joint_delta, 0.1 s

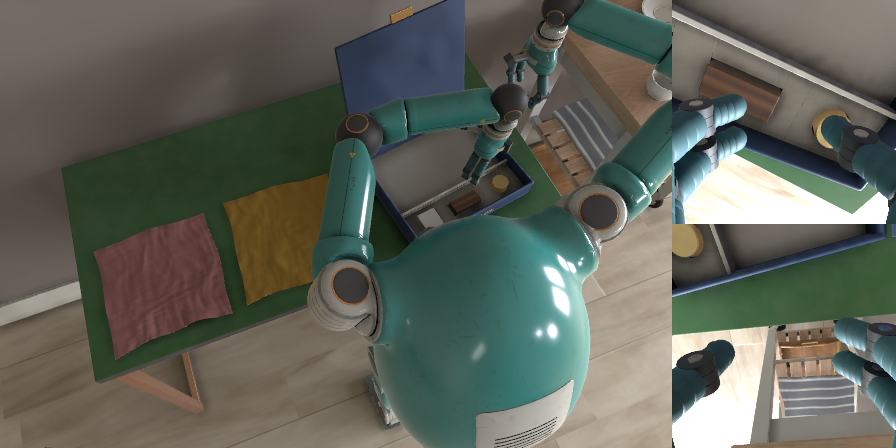R joints 129 94 -93 110 110 -91 42, 449 -336 215, 0 0 -100, 100 -1 0, 61, tips 0 -40 145, 12 39 147, -12 39 146. L joints 118 6 -68 84 -90 96 46, 335 -192 123, 0 1 -100, 55 -84 -1, 46, tips 0 32 145, 12 -31 147, -12 -31 147. Torso joints 413. Base. Camera -190 314 1151, 43 -12 -90, -31 -95 -2

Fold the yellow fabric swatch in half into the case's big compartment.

R496441518553506528614501t500500500i500500500m500501500 L460609505637514510587501t500500500i500499500m500501500 B500500500
